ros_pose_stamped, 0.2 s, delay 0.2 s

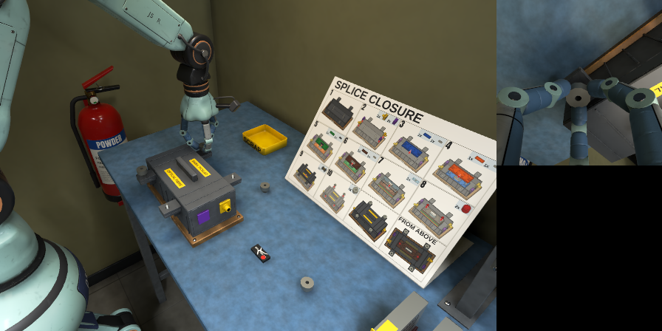R 439 64 110, 0 1 -100, -94 -35 0, 20, tips 0 -19 146, 15 9 146, -16 9 146. Base. Camera 121 -600 581, 46 66 -60, 81 -59 -2
pose: {position: {x: 0.4387, y: 0.0641, z: 0.1104}, orientation: {x: -0.821, y: 0.572, z: 0.003, w: 0.001}}
gripper: {position: 0.0201}
thumb: {thumb_x: 0.0000, thumb_y: -0.0187, thumb_z: 0.1461}
index: {index_x: 0.0152, index_y: 0.0089, index_z: 0.1462}
middle: {middle_x: -0.0157, middle_y: 0.0087, middle_z: 0.1464}
base: {forward: 0.0000, left: 0.0000, turn_left: 0.000}

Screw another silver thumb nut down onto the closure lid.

pose: {position: {x: 0.4390, y: 0.0646, z: 0.1136}, orientation: {x: -0.941, y: 0.339, z: 0.003, w: 0.000}}
gripper: {position: 0.0267}
thumb: {thumb_x: 0.0000, thumb_y: -0.0218, thumb_z: 0.1462}
index: {index_x: 0.0180, index_y: 0.0108, index_z: 0.1461}
middle: {middle_x: -0.0180, middle_y: 0.0107, middle_z: 0.1462}
base: {forward: -0.0001, left: -0.0001, turn_left: 0.000}
